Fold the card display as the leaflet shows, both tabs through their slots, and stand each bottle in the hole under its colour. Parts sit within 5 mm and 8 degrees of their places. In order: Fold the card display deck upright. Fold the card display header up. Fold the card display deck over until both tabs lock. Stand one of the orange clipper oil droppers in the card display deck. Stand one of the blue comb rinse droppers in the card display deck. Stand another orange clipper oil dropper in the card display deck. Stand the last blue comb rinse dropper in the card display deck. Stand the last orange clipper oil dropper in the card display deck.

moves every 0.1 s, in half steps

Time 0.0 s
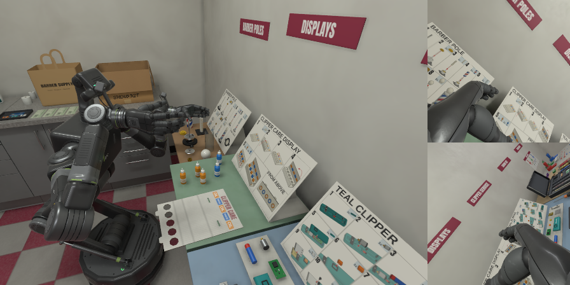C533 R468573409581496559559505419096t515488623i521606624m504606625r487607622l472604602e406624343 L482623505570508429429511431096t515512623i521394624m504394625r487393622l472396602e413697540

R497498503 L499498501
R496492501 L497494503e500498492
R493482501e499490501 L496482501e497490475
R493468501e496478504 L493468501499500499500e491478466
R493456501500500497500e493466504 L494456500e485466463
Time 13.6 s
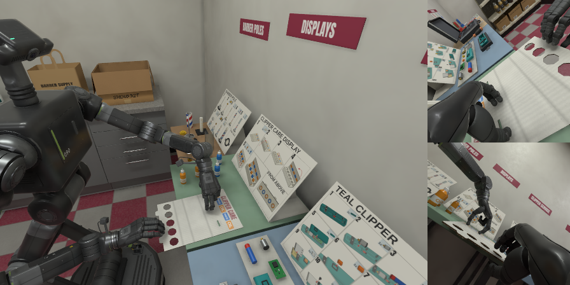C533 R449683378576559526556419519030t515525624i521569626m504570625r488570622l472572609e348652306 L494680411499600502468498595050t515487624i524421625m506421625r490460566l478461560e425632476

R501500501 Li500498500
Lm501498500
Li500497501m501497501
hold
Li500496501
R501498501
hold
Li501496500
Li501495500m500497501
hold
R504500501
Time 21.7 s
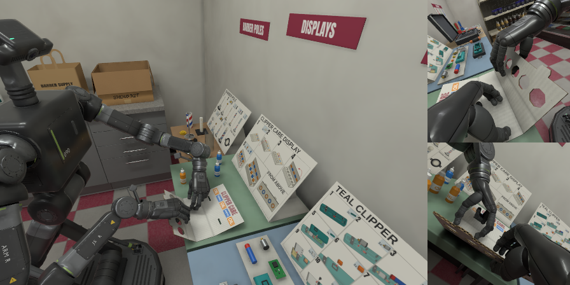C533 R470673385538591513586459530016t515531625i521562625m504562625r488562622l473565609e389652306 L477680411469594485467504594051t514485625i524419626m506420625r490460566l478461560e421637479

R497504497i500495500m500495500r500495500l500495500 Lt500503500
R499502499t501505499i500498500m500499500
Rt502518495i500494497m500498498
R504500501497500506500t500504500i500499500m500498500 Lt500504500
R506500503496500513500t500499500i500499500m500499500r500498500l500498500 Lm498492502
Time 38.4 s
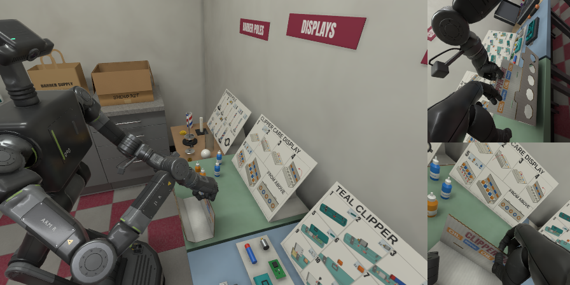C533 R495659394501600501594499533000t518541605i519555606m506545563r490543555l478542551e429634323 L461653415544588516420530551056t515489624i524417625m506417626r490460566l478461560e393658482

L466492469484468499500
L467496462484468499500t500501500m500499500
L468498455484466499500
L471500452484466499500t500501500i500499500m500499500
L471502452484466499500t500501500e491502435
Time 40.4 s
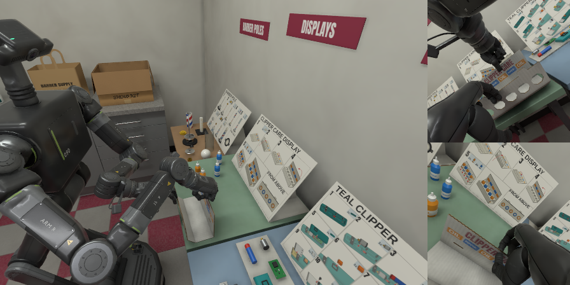C533 R494659394501600501594499533000t518541605i519555606m506545563r490543555l478542551e429634323 L456664393536593512412538471061t515491624i524415625m506415625r490460566l478461560e408652455

L545490519e541468524
L548494519e536470524
L548498516e521482518
L550502518e506494514
L547510518
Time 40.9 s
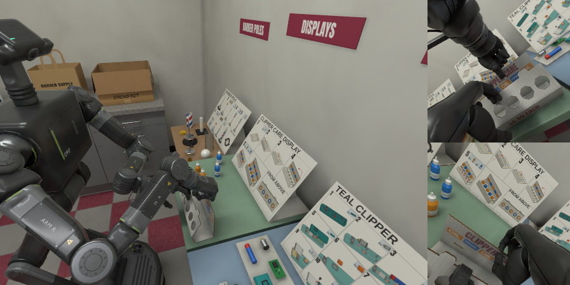C533 R494659394501600501594499533000t518541605i519555606m506545563r490543555l478542551e429634323 L469664397535593512412538470060t515491624i523417625m506415625r490460566l478461560e415646460

L541518518
L534524514i500497500
L523526511
L510528507
L503526503t500499500i500501500m500501500
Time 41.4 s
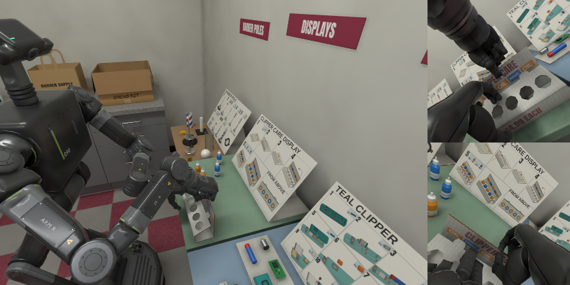C533 R495659394501600501594499533000t518541605i519555606m506545563r490543555l478542551e429634323 L475670399537592512413539470061t515491624i523415625m506415625r490460566l478461560e414646462

L501528504t501492500i500504500m500503500r500500499l501500499
L504526504t501483499i500508500m500508500r500500497l501500497
L504526504t502471495i499515499m500514498
L501522504i499514499m500514498r500500497l501500497
L501518504t500506500i501501500m500501501r500500502l500500502
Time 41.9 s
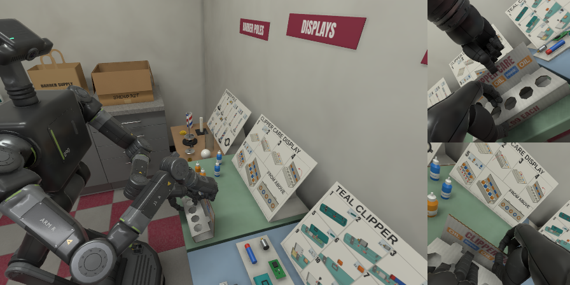C533 R494659394501600501594499533000t518541605i519555606m506545563r490543555l478542551e429634323 L475673399537592512413539471038t515477624i523423625m506426623r490460563l479461557e413648462

L503518506t500510501i501499500m500496502r500500502l500500502
L506518506t500511501i501498500m500493503
Lt500505500m500492503r500500501l500500501
Lt500499500m500494503r500500501
hold
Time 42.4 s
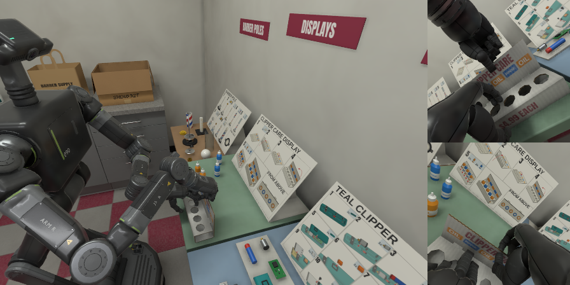C533 R494659394501600501594499533000t518541605i519555606m506545563r490543555l478542551e429634323 L476674400537592512413539470051t515487624i524421625m506420625r490460566l479461559e413648462

hold
hold
hold
L503506503t500498500i500502500m500502501
L506506503t500495500m500502500
L510504504t501488499i499506500m500506499r500499498l500499498
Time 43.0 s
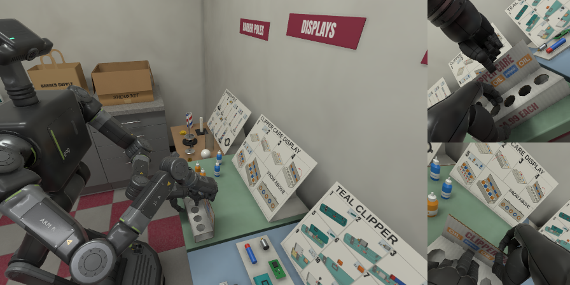C533 R494659394501600501594499533000t518541605i519555606m506545563r490543555l478542551e429634323 L476674400537592512413539470047t515484624i524422625m506421625r490460566l479461559e413648462

L511504506t501482497i499509499m500508498r500500497l501500497
L513502504t500503500i500499500m500500501r500500501l500500501
L513502504t500505500r500500502l500500502
L514502506t500504500m500497502l500500502
L511502506t500502500m500497502
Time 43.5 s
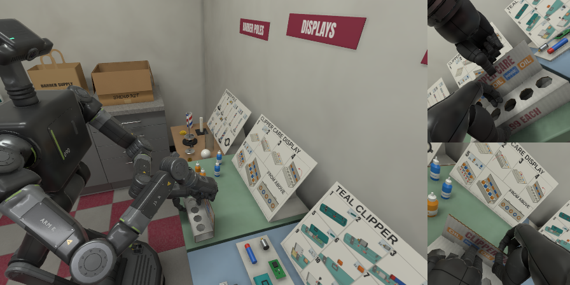C533 R494659394501600501594499533000t518541605i519555606m506545563r490543555l478542551e429634323 L479674400536593512412538470049t514487624i524423625m506423625r490460566l479461560e414647462

L507502504t500499500m500498501
L503502503t501500500i500496500m500494500
L494500500t501501500i500495500m500493500
L484496496m500493500e501500501
L474478492m500494500
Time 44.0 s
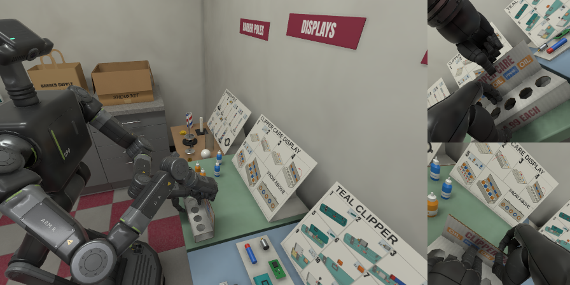C533 R494659394501600501594499533000t518541605i519555606m506545563r490543555l478542551e429634323 L477673400536593512412538470057t515489624i524418625m506416626r490460566l479461560e414647462

L469464492t500499500m500499500
L474464492t500499500m500502499
L483474495
L491486497m500502500
hold
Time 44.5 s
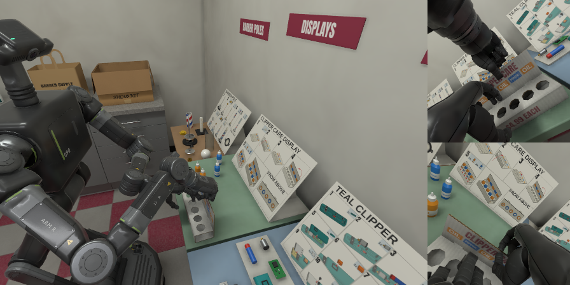C533 R494659394501600501594499533000t518541605i519555606m506545563r490543555l478542551e429634323 L472667398536593512412538470055t515488624i524418625m506418625r490460566l479461560e415646461

hold
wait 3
Le482516493
Le460532483
Le449540475
Le445538471
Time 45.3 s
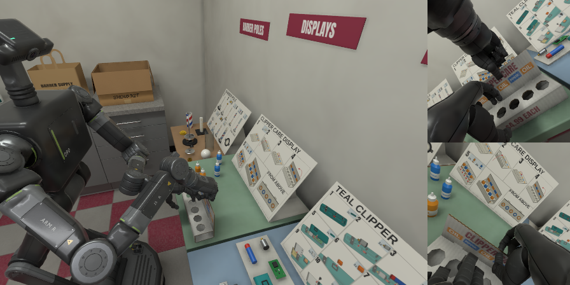C533 R494659394501600501594499533000t518541605i519555606m506545563r490543555l478542551e429634323 L473667398535593512412537470055t515488624i524418625m506418626r490460566l479461560e408652457

Rt502517488i503484489 Lt500499500i500501500m500501500e444536468
R497512500t501508495i502492496 L499498507501506499500t500495500i500505500m500505500
R497506500t500499500i500499500 L496496516504512499500m500505500
R497502500i499501500 L493490527508524497500t500495500i500505500m500505500
R497498500t499498500i498502500 L488486538513536498500t500496500i500505500m500505500
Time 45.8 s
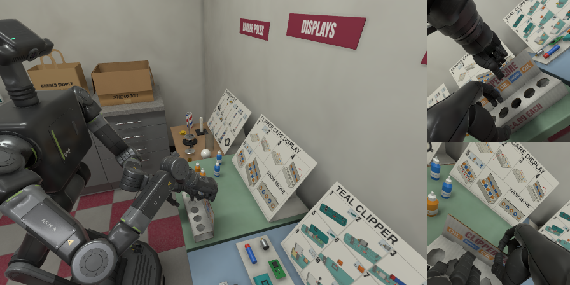C533 R494659394500600501594500533000t518540605i519555606m506545563r490543555l478542551e429634323 L472666401537592512410539480046t515484624i524423625m506423626r490460566l479461560e401657459

R497488500t499497500i499503500 L484486548516544498500t500496500e503494600
R499476501t500495500i500504500 L484484551516546498500t500495500m500503499e501484610
R497458497t500492502i499507501m500499505r500498504l500498504 L484484551516548498500t500501500m500501500e488484606
R494442489500498497500t500493502m500499506r500499503l500499503 L485482550516548498500t499500500
R485446461504494490500m500500506r500498507l501498506e490482451 L488484550516548498500
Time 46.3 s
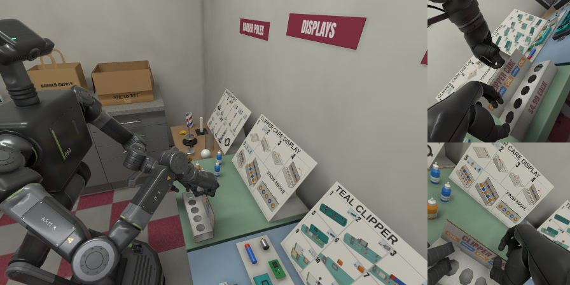C533 R494651393501600500594499534006t518532606i518563607m506544567r490542558l478540553e431631322 L469662413543590508412540525039t515481624i524427625m506427625r490460566l479461560e399653486

R472466425508490483500t500498500m500500506r500499504l501500503e454492407 L492482551516548498500t500499500
R465486404511488480500t500499500m500500505l500500503e422498385 L496482550516548498500
R464490397512488479500m500500502r500500502l500500502 L499482547517550497500
R465488399512488479500m500500502 L503484548517550497500
R465488401511488477500r500500502 L508484549516548498500
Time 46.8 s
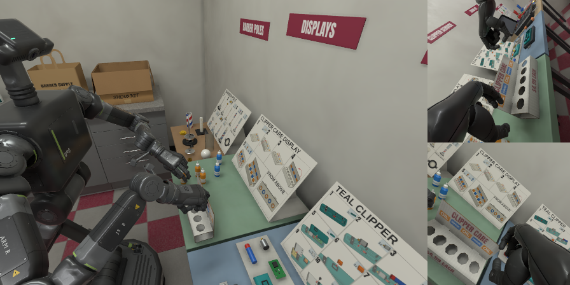C533 R486645370519598511588479542009t518530606i518564607m506544573r490541564l478540558e411628294 L468658426548588501434535567038t515480624i524427625m506427625r490460566l479461560e399636513

R465490401511488477500r500500502l500500501 L512484551514548500500
R465490401512488479500 L513484549514548500500
R466490408511488480500 L516484549516548498500
R472490420510490482500r500500501 L519484546516546498500
R480492438507492484500 L520486545514544500500e516408524
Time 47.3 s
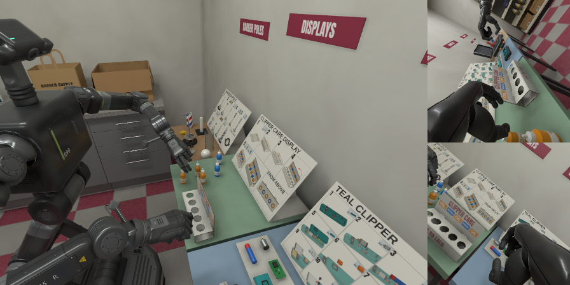C533 R478643345535591522577458548009t518530607i518564607m506544574r490541566l478540559e384603272 L471654438548587493470524592038t515480624i524427625m506427625r490460566l479461560e399612528

R488494461504494490500 L523486545514540500500e514428514
R493496479504496496500 L523486545514540500500e509460506
R496496490l501499501 L520486545514544500500
L522484546516550498500
L522486546516550498500
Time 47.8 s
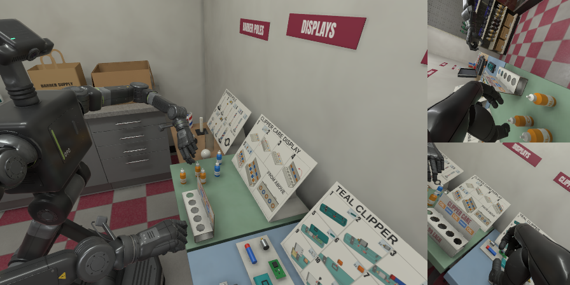C533 R476642339539588526574453549009t518530607i518564607m506544574r490540566l479539560e381588270 L478650450545588487508511599038t515480624i524427625m506427625r490460566l479461560e402602530

L520492542516548498500
L517518537513542498500
L512542528510532498500
L507546518507518499500
L503534508
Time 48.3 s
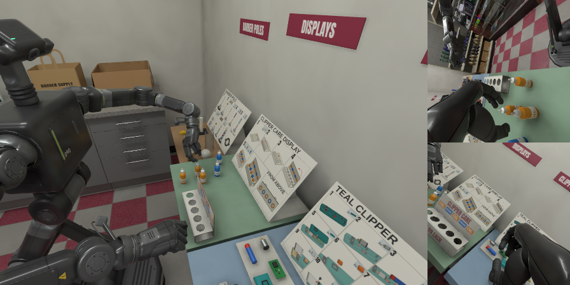C533 R477642339539588526574453548009t518530607i518564607m506544574r490540566l479539560e381588270 L482656458541589481540501592038t515480624i524427625m506427625r490460566l479461560e408605525

L499518501
hold
hold
L497508500e503494500
L496522501e500502500
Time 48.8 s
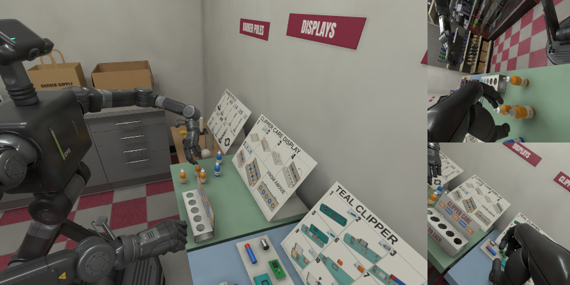C533 R476642339539588526574453549009t518530607i518564607m506544574r490540566l479539560e381588270 L481659458542589482540500592038t515480624i524427625m506427625r490460566l479461560e408605524

L496540501
L496552501
L499544501
L499530501
L499514499
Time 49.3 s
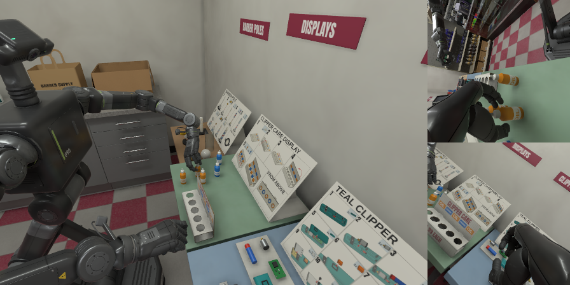C533 R477642339539588526574453548009t518530607i518564607m506544574r490540566l479539560e381588270 L481670458542589482540500592038t515480624i524427625m506427625r490460566l479461560e408610523

hold
L499500501
Lt500497500i500502500m500503500
Lt500495500i500505500m500505500
Lm500505500
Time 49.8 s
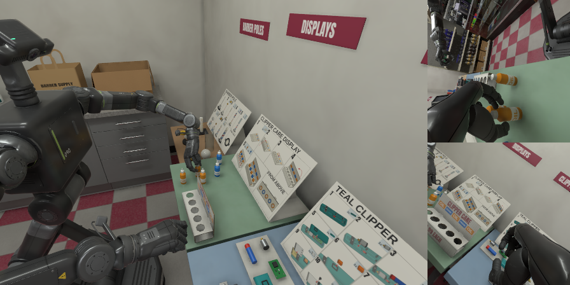C533 R477642339539588526574453549009t518530607i518564607m506544574r490540566l479539560e381588270 L481671458542589482540500592031t515477624i524430625m506430626r490460566l479461560e408611523

Lt500496500i500505500m500506500
Lt500496500i500505500m500505500
Lt500496500i500505500m500506500
Lt500501500i500505500m500503500
Lt500499500i500501500m500502499
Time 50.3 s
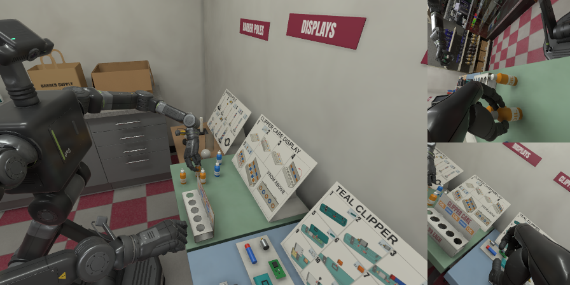C533 R476642339539588526574453548009t518530607i518564607m506544574r490540566l479539560e381588270 L481671458542589482540500592024t515475625i524437626m506436626r490460566l479461560e408611523

Lt500492498i499502499m500503498r500500499l500500499
Lt501484496i499504498m500506497r500500497l500500497
L499496501t502480495i499507498m500508497l501500497
L499486501r500500497
L500472500t501483495i499508498m499509497r500500497l501499498
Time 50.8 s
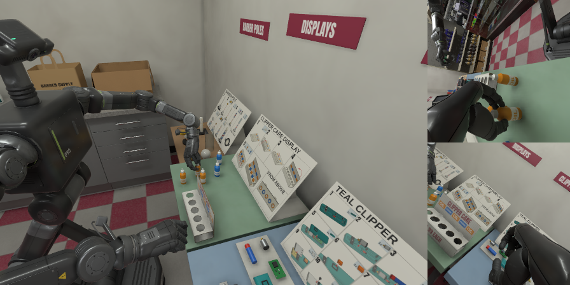C533 R477642339539588526574453548009t518530607i518564607m506544574r490540566l479539560e381588270 L481669458542589482540500592021t516472624i524436625m507436626r490460563l479461557e408610523

R499498501 L499448496l501500498
L497428486r500500497l500500498e503466508
L492430459r500500497l500500498e514466500
L485448429e523476488
L481470405r500499497l500499498
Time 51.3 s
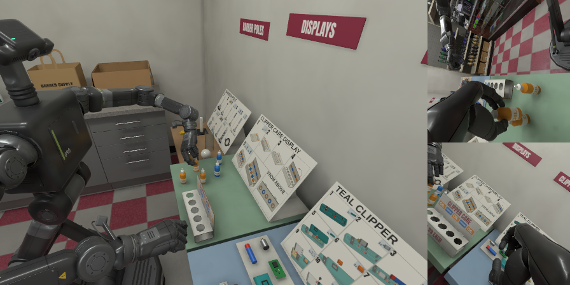C533 R476642340539588526574453549009t518530607i518564607m506544574r490540566l479539560e381588270 L480655449542589482540500592021t515472624i524436625m506436626r490460559l479460554e410604523

L482486398
L483494397
L485492396r499499499l500499499e546496453
L492494394e549490447
L497494397
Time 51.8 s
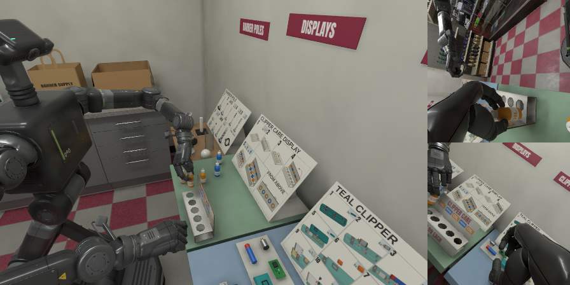C533 R477642339539588526574453548009t518530607i518564607m506544574r490540566l479539560e381589270 L476653419541589482540500592021t515472624i524436625m506436626r490458556l478459551e422603512

L505494395r500498499l500499499
L513492398
L523492399
L531494402e543494405
L536494403
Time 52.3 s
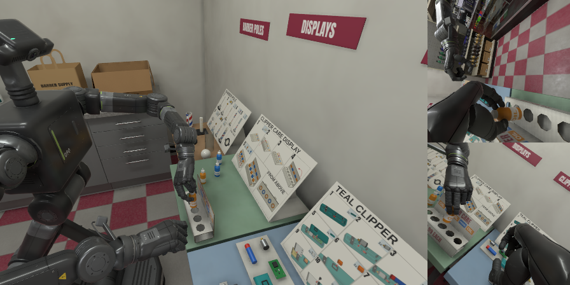C533 R477642339539588526574453548009t518530607i518564607m506544574r490540566l479539560e381589270 L482652391541589482540500592021t515472624i524436625m506436626r490457556l478458551e434603489

L537496408
L532510419
L523526439
L512532470
L503528491
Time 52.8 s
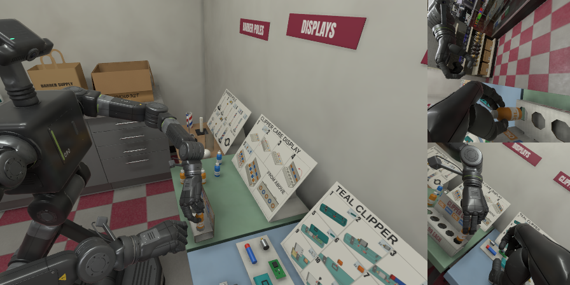C533 R477642339539588526574453548009t518530607i518564607m506544574r490540566l479539560e381589270 L488657374541589482540500592021t515472624i524436625m506436626r490457556l478458551e438606468

L500514503
hold
hold
hold
L496502501
L494510503
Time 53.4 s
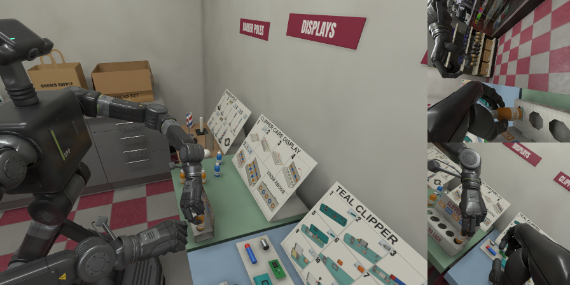C533 R477642339539588526574453548009t518530607i518564607m506544574r490540566l479539560e381589270 L488659374541589482540500592021t515472624i524436625m506436626r490457556l478458551e438607468

L496518504
L499524504e499508496
L499532504
L497534503499500501500
L497530503
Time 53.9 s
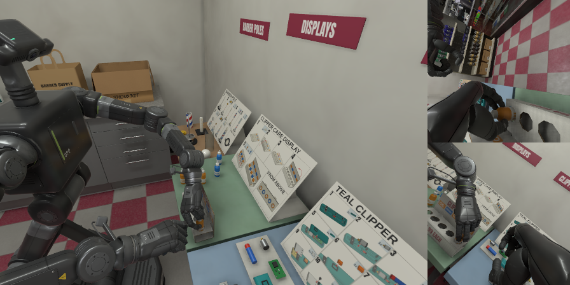C533 R477642339539588526574453548009t518530607i518564607m506544574r490540566l479539560e381589270 L488666375541589482540500592021t515472624i524436625m506436626r490457556l478458551e437611467

L499520501497500500500t500488496i499506498m500507497
Lt500496499i500502499m500502499
Lt500501500i500499500m500499500
Li500498500m500498500
Lt500501500i500498500m500498500
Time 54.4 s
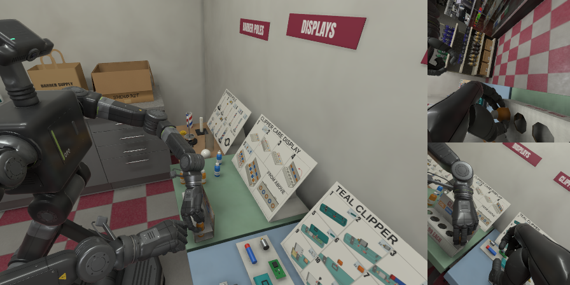C533 R477642339539588526574453548009t518530607i518564607m506544574r490540566l479539560e381589270 L488670375541589480540502592024t515474624i524435625m506434626r490457556l478458551e436613467

Lt500502500i500497500m500498500
Lt500505500i500495500m500494500r500501501l500501501
Lt500504500m500495500r500501502l501503503
Lt500502500i500497500r500501505l501502505
Lr500503505l500501503
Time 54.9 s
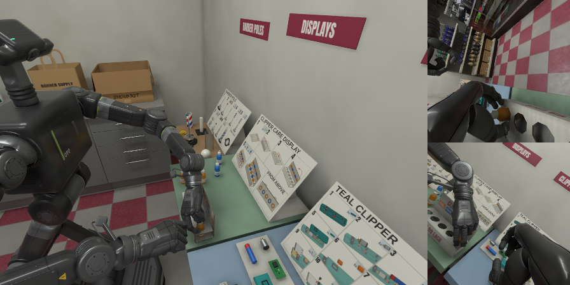C533 R477642339539588526574453548009t518530607i518564607m506544574r490540566l479539560e381589270 L488669375541589480540502592034t515478624i524429625m506428626r490458558l479460553e436613467

Lr500502506l500499504
L499486501r500501505l500501504
L499468501l501501504
L499438504r500500502
L500416508t500502500i500498500m501498499e513450515
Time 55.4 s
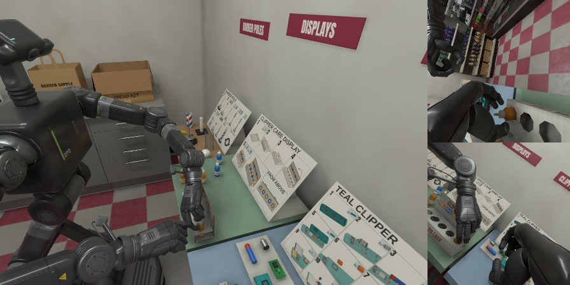C533 R477642339539588526574453548009t518530607i518564607m506544574r490540566l479539560e381589270 L488665375541589481540502592034t515478624i524429625m506428626r490460565l479461559e437610468

L503406528
L508412552m500499500
L515438582
L520468603e487484571
L520492614
